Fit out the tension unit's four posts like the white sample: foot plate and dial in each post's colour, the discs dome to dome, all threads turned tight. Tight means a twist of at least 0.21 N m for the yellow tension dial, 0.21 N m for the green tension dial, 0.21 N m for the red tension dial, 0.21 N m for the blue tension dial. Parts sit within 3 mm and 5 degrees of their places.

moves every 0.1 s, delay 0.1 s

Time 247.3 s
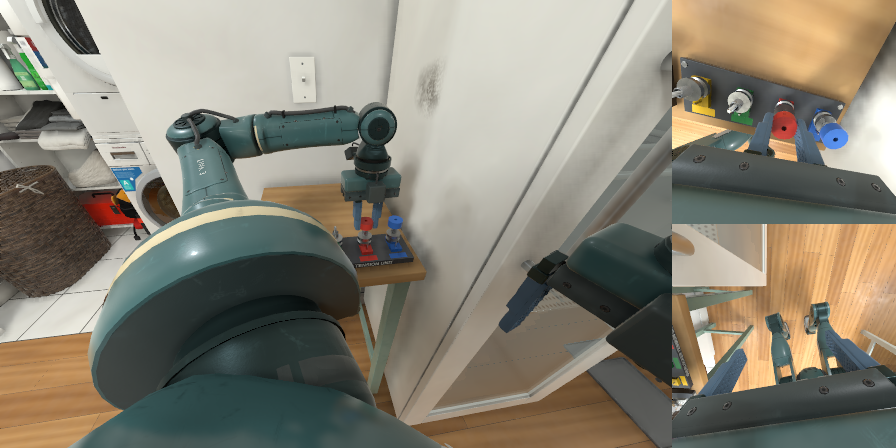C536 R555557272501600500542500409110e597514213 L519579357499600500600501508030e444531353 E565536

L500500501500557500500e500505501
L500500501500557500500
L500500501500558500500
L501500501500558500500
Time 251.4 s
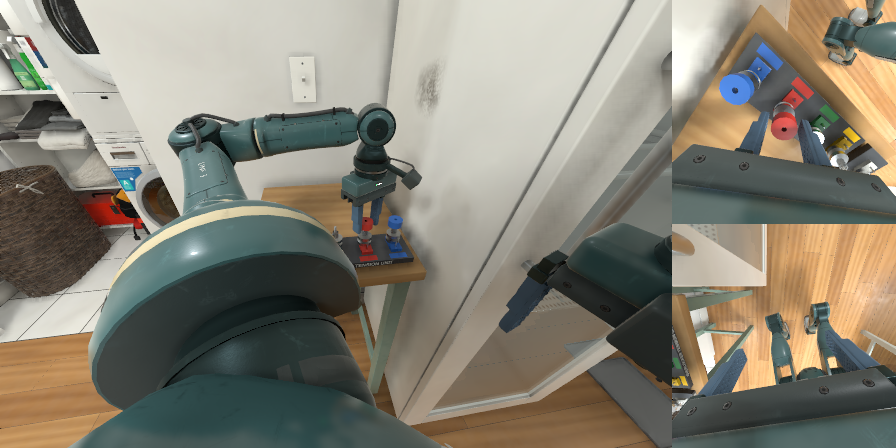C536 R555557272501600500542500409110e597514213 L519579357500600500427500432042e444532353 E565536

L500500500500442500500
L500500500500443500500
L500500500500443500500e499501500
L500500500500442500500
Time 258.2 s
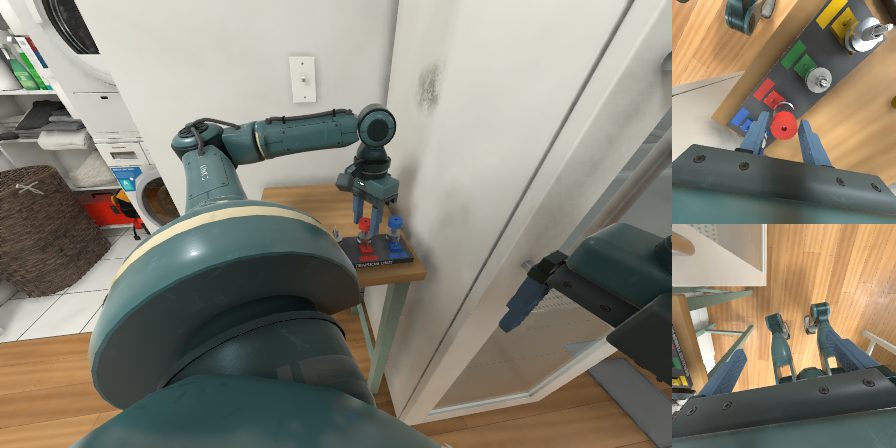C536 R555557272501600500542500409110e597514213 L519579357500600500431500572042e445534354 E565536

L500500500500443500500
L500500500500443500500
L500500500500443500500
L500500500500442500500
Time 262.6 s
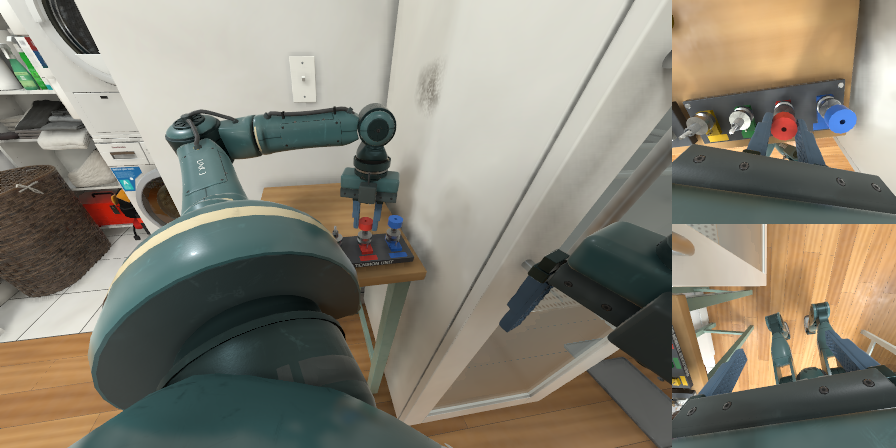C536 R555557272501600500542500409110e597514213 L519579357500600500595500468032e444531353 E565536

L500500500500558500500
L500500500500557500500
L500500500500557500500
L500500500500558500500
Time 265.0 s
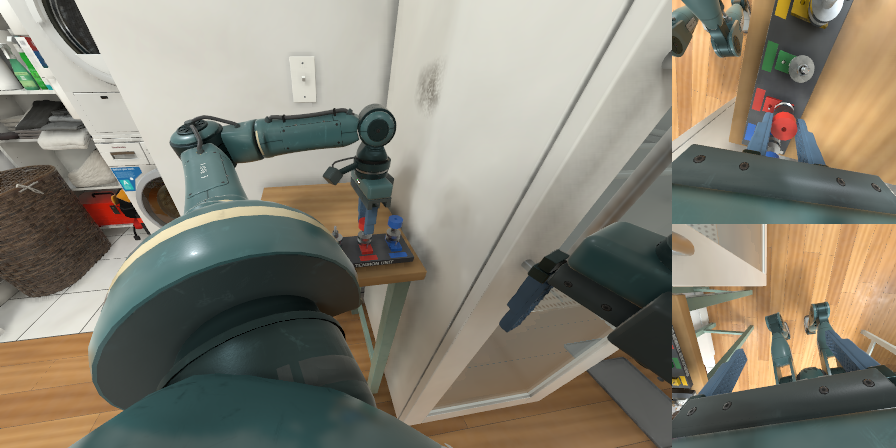C536 R555557272501600500542500409110e597514213 L519579357500600500476500597032e445533354 E565536

hold
hold
L500499500500487500500e500504501
L500500501500466500500
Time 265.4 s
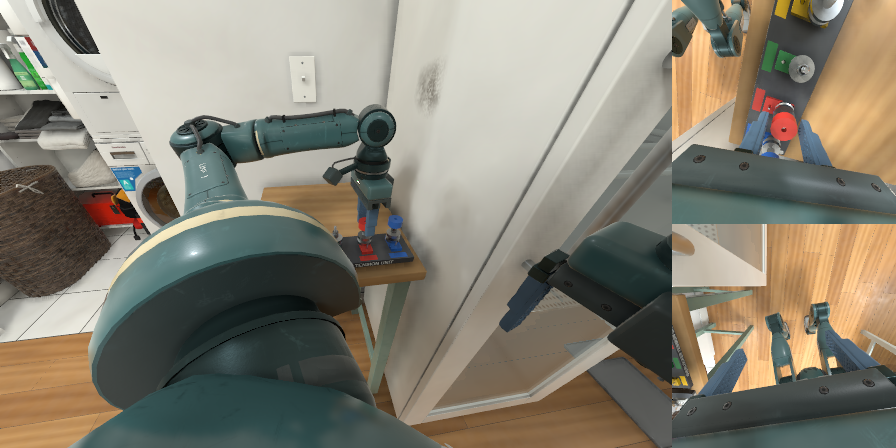C536 R555557272501600500542500409110e597514213 L519579357499600500474500597043e445533354 E565536

L501500501500450500500
L500500500500444500500
L500500499500443500500
L500500500500443500500
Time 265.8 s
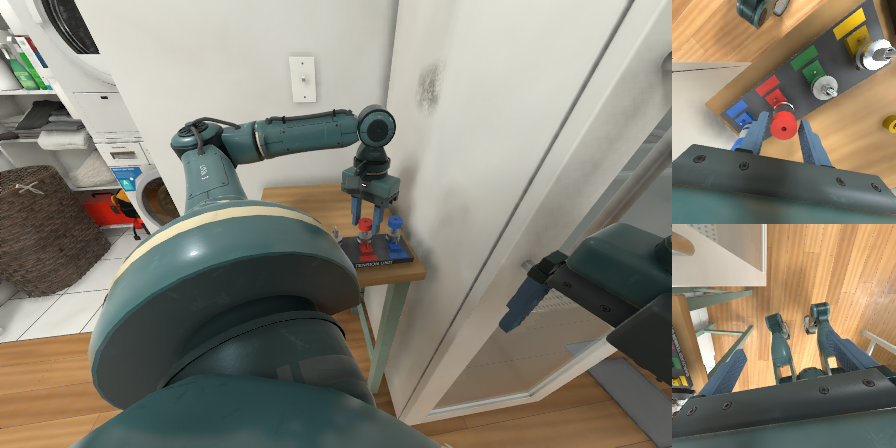C536 R555557272501600500542500409110e597514213 L519580357500600500418500557043e445534354 E565536

L500500500500443500500
L500500500500443500500
L500500500500443501500
L500500500500443501500
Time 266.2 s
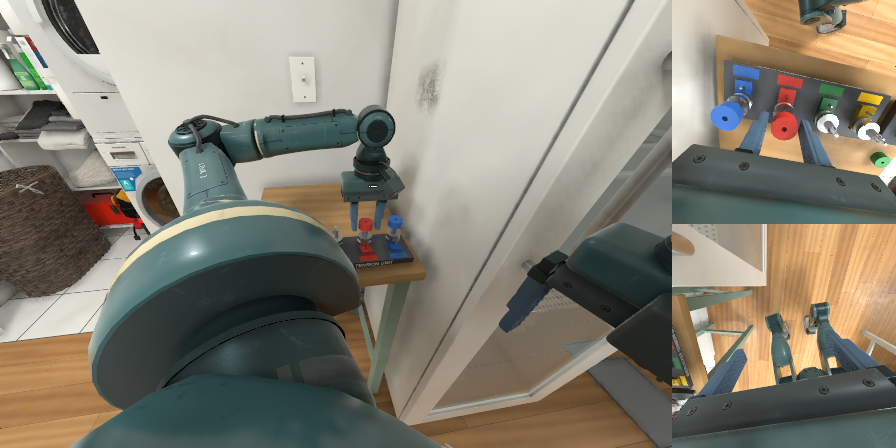C536 R555557272501600500542500409110e597514213 L519580357500600500402500478043e444533353 E565536

L500500500500444500500
L500500500500443500500
L500500500500443500500e499501500
L500500500500443500500
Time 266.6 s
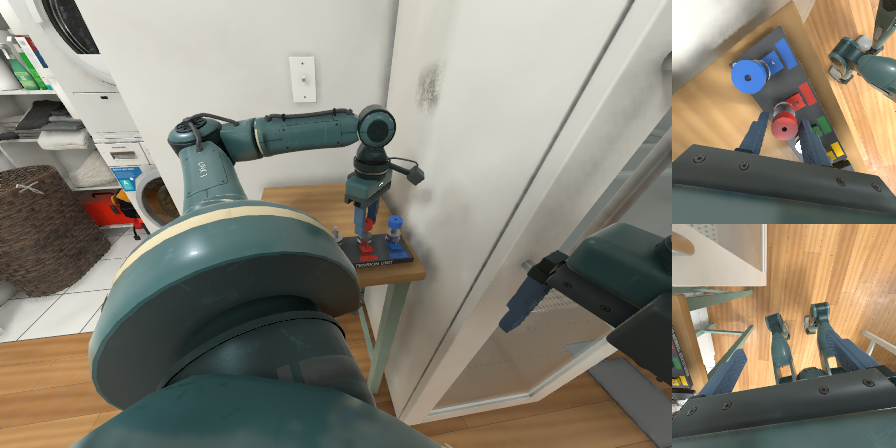C536 R555557272501600500542500409110e597514213 L519580357500600500449500414043e444532353 E565536

L500500500500443500500
L500500500500443500500
L500500500500443500500
L500500500500444500500
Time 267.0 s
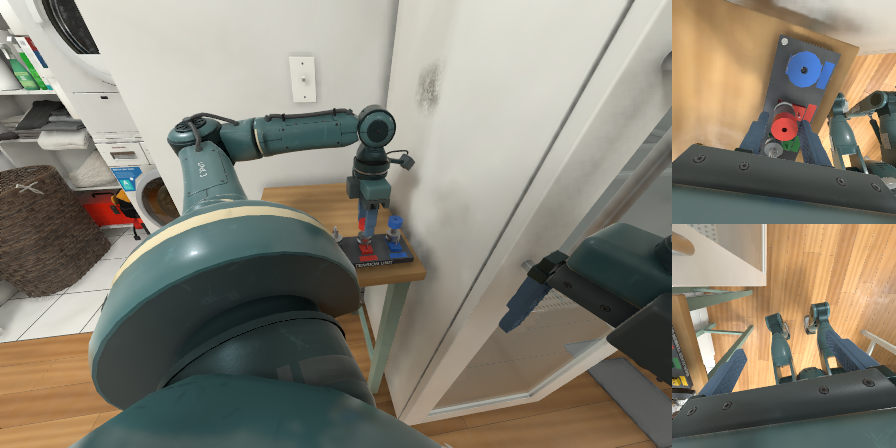C536 R555557272501600500542500409110e597514213 L519580357500600500528500404043e444532353 E565536

L500500500500443500500
L500500500500443500500
L500500500500443500500e500500500
L500500500500443500500
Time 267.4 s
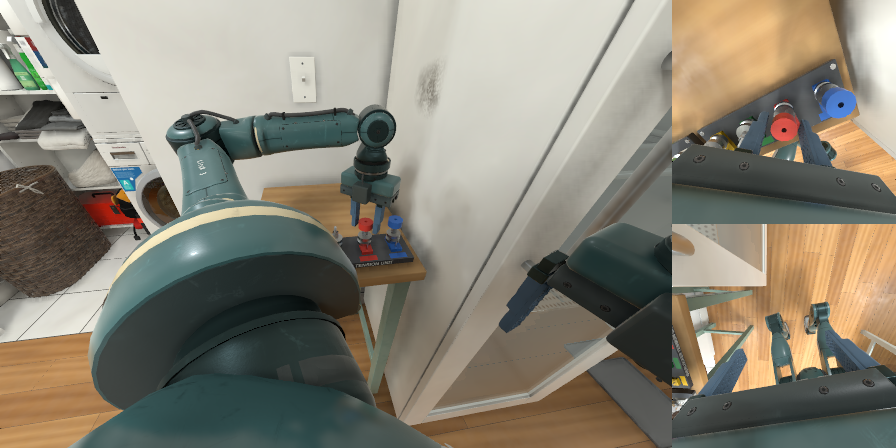C536 R555557272501600500542500409110e597514213 L519580357500600500589500455043e444531353 E565536

L500500500500443500500
L500500500500444500500
L500500500500456500500
L500500500500477500500
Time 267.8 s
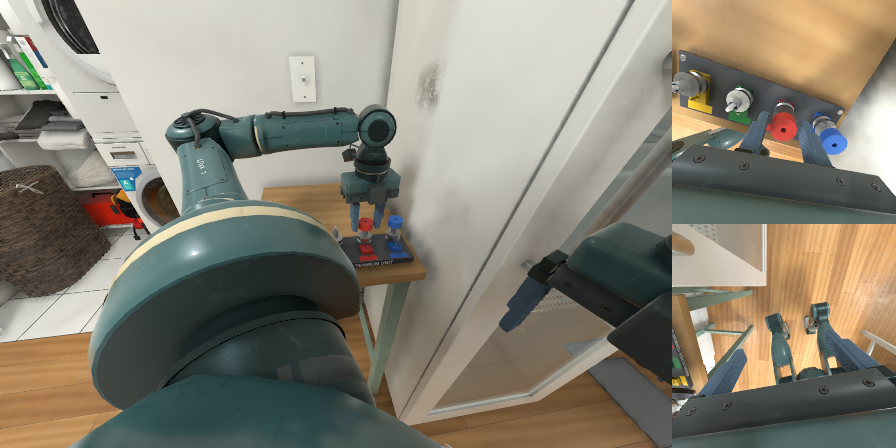C536 R555557272501600500542500409110e597514213 L519580357499600500594501533043e444530353 E565536

hold
hold
hold
L500500500500500500492
hold
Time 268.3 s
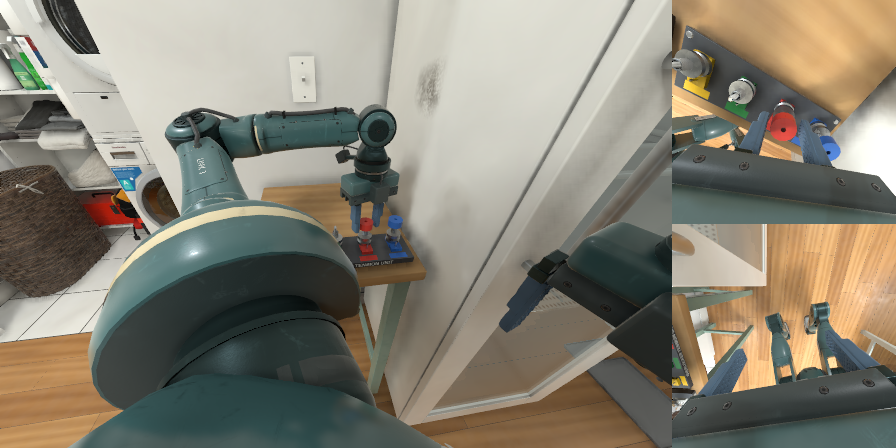C536 R555557272501600500542500409110e597514213 L519580357499600500590501544043e444530353 E565536

L500500500500500500492
L500500500500500500492
L500500500500500500492
hold
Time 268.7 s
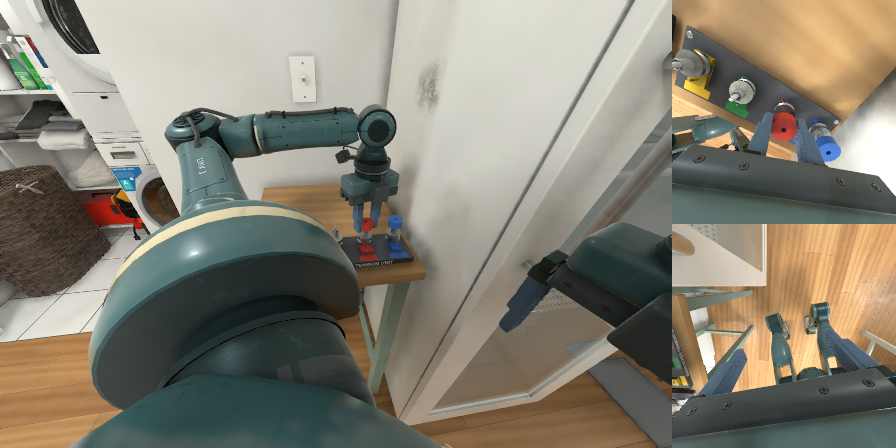C536 R555557272501600500542500409110e597514213 L519580357499600500590501544031e444530353 E565536

L501500500500513500492
L501500500500534500500
L500500500500551499500
L500500500500557500500
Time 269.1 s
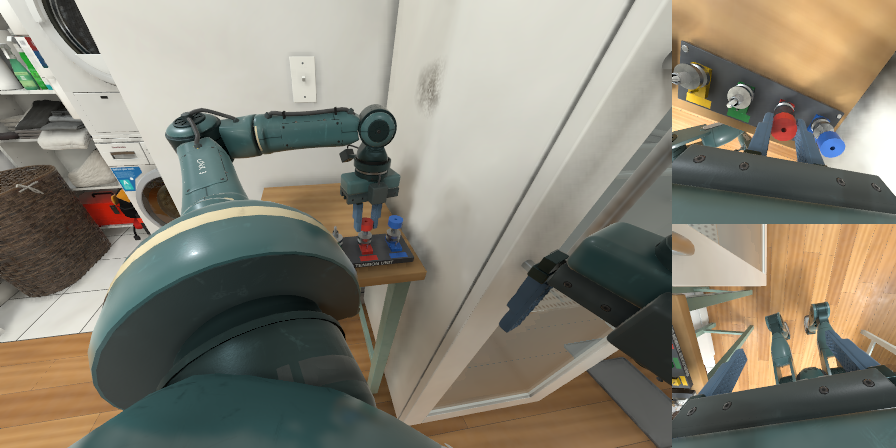C536 R555557272501600500542500409110e597514213 L519580357499600500597501524030e445530353 E565536

L500500500500557500500
L500500500500557500500e500505501
L500500500500557500500
L500500500500557500500
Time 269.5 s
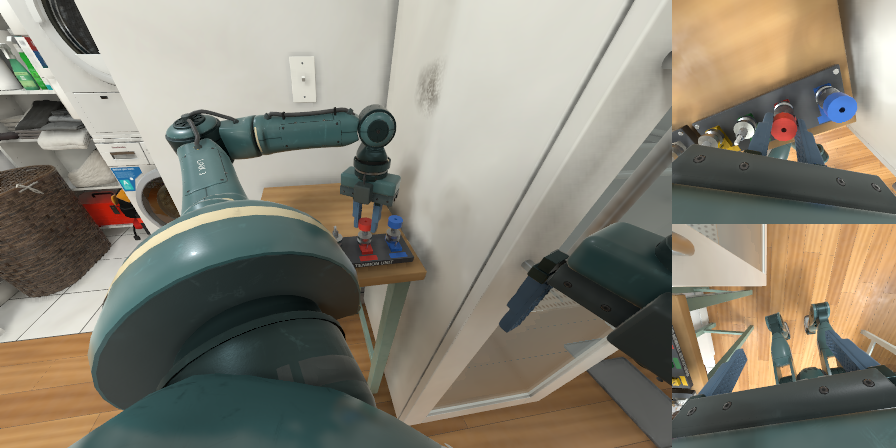C536 R555557272501600500542500409110e597514213 L519580357500600500584500446030e444531353 E565536

L500500500500557500500
L500500500500558500500
L500500500500557500500
L500500500500558500500
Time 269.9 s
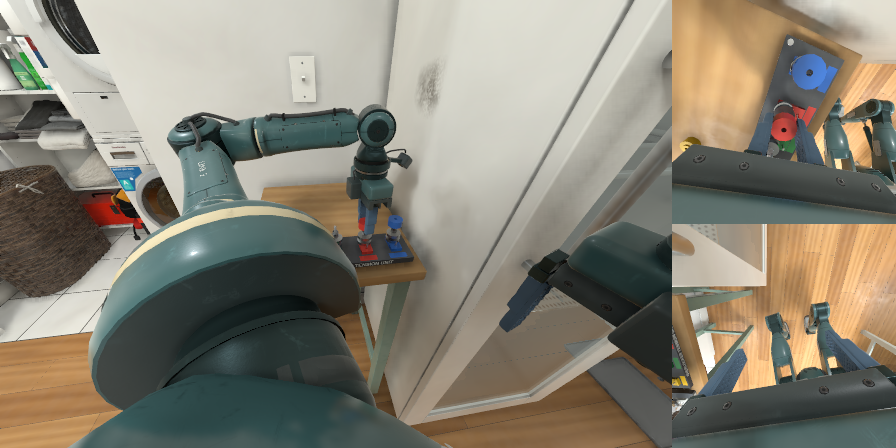C536 R555557272501600500542500409110e597514213 L519579357500600500517500402030e444532353 E565536

L500500500500557500500
L500500501500557500500
L500500501500557500500
L500500501500557500500
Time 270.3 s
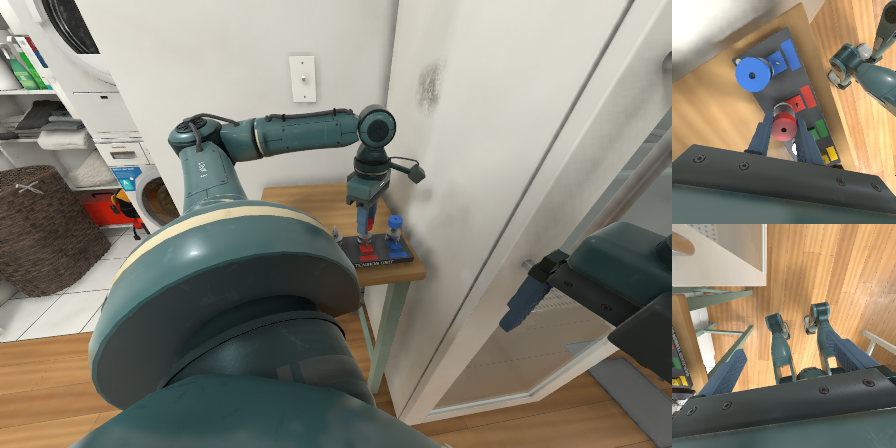C536 R555557272501600500542500409110e597514213 L519579357500600500439500420030e444532353 E565536

L500500501500558500500
L500500501500558500500
L500500501500557500500
L500500501500558500500
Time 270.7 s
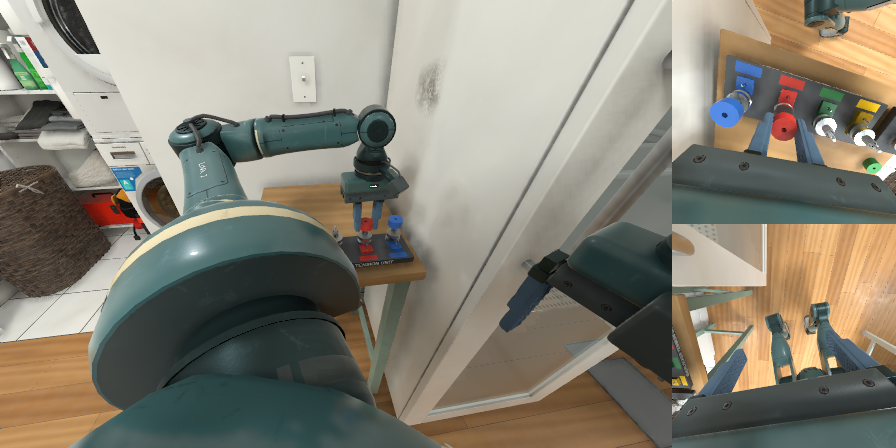C536 R555557272501600500542500409110e597514213 L519580357500600500401500490030e444533353 E565536

L500500501500546500500
L500500501500524500500
L500500500500509500500
hold
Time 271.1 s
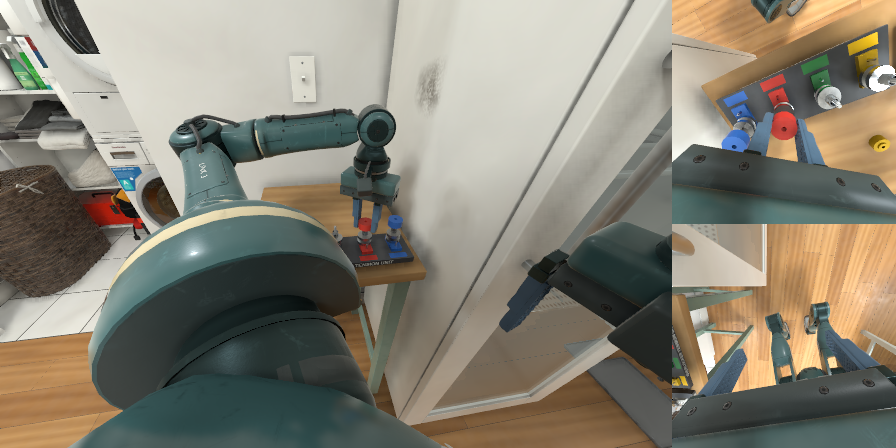C536 R555557272501600500542500409110e597514213 L519580357500600500412500547031e444533353 E565536

hold
L500500500500502500513
hold
hold
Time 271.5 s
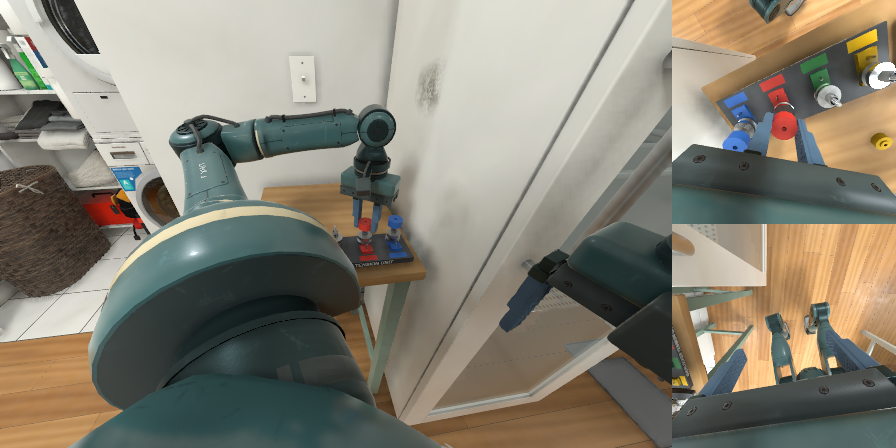C536 R555557272501600500542500409110e597514213 L519580357500600500413500549031e444533353 E565536

hold
hold
hold
L500491500
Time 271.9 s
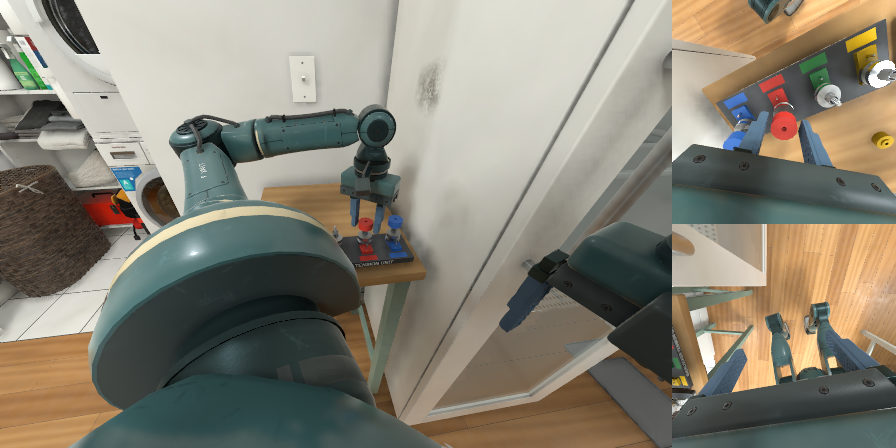C536 R555557272501600500542500409110e597514213 L519580357500600500413500550044e444533353 E565536

L498482501500499500500
L492478506502494499500e492498496
L484482514506487497500
L476491522511476496500
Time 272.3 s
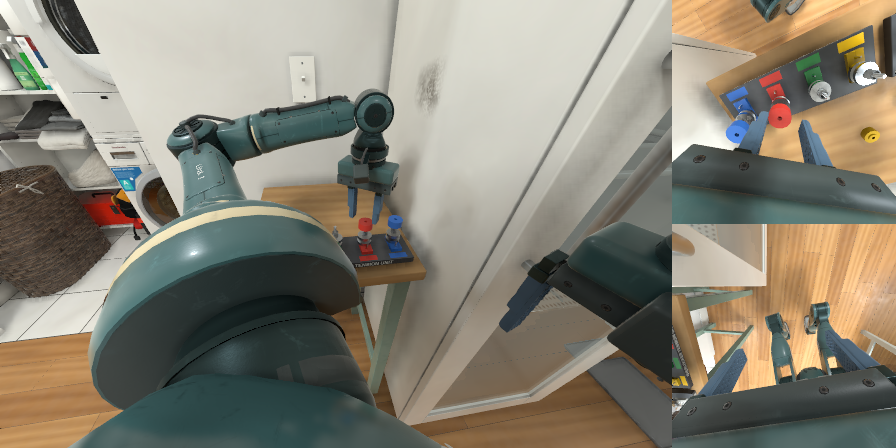C536 R555557272500600500542500409110e597514213 L517573359501600502411500545044e444533353 E565536

L470499528515466496504
L468504529518461498500
L468505528519460500500
L469505526518460502500e495488491
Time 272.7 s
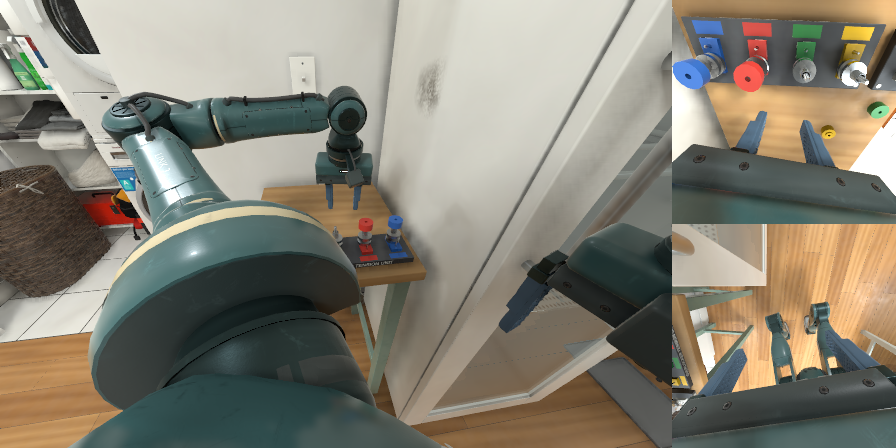C536 R555557272501600500542500409110e597514213 L505573370498597525400499498048e432523343 E565536

L468505525518460505500e503493500
L467505523517460508500
L466505522516460510500
L465507522515460512500e523489514
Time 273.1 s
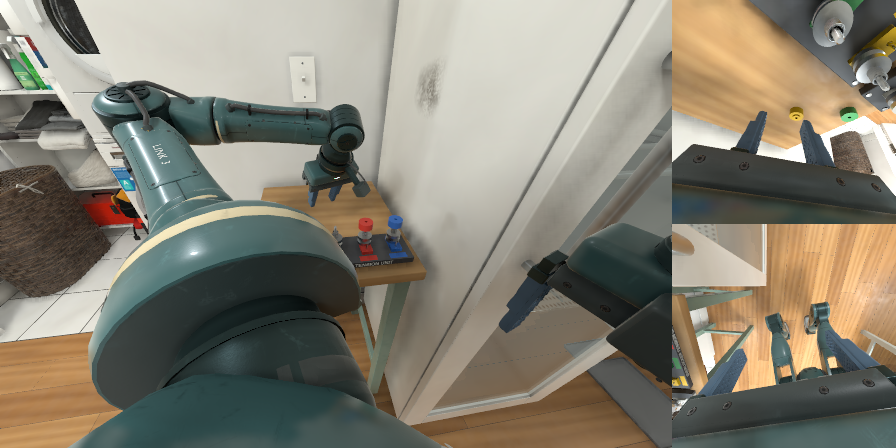C536 R555557272501600500542500409110e597514213 L491575380471587540418499443048e433519341 E565536

L465511521513461514500e529483515
L469518519509468513500e530484514
L475524515506477509500e525494513
L484525510503487505500e515502510
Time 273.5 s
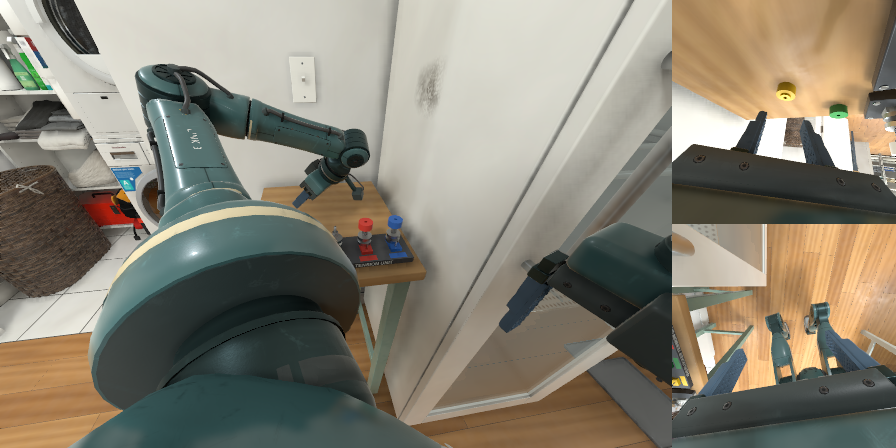C536 R555557272501600500542500409110e597514213 L477581389438573530456499410048e443514347 E565536

L492522505
L498514501
L500505500
hold
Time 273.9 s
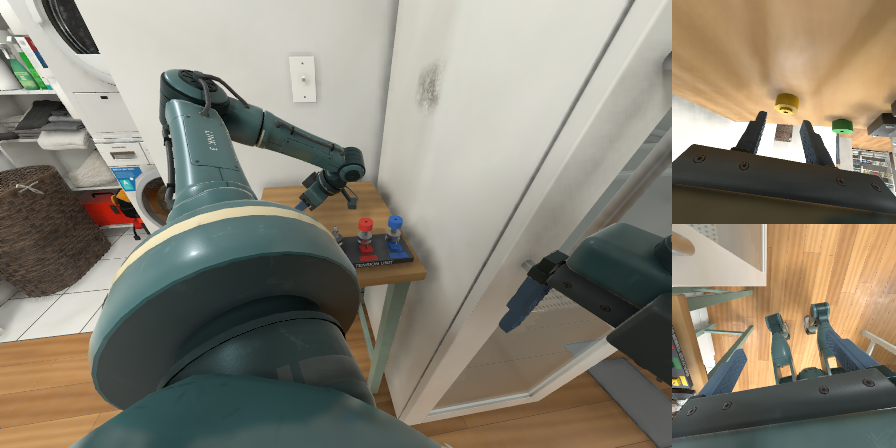C536 R555557272501600500542500409110e597514213 L474588390434570526463500407048e448516350 E565536

L500500500
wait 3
L499505500
L499510501
L499513501
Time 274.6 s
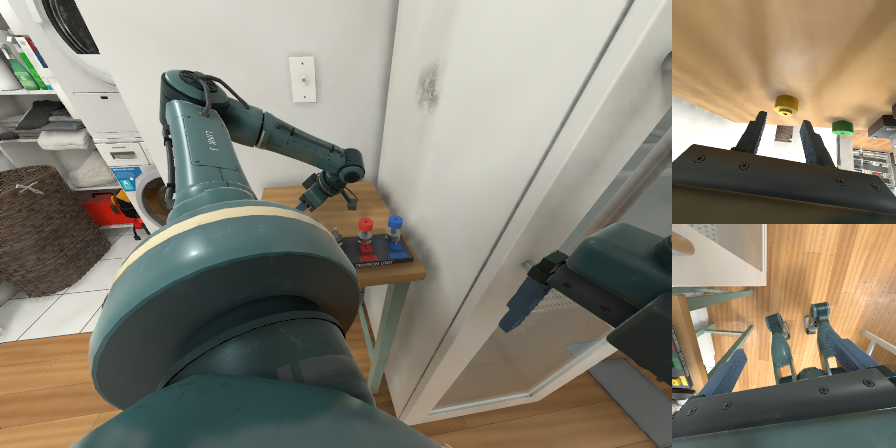C536 R555557272501600500542500409110e597514213 L473589391434570527462500407048e448516350 E565536

L500511500
L500508499
L500505500
hold
